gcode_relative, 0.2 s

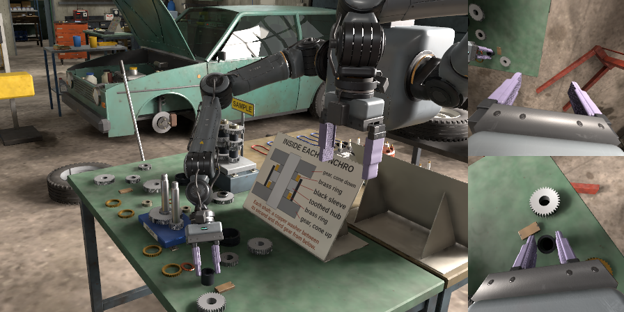R 577 -22 39, 20 55 -81, 94 -35 0, 40. L 500 343 446, 0 0 -100, 0 100 0, 94. Base. Camera 1099 861 732, -53 -78 -34, -83 56 1

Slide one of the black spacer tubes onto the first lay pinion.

T1 G91 G1 X-0.9 Y-0.7 Z-1.1 A0.0 B0.0 C0.0 S0.0
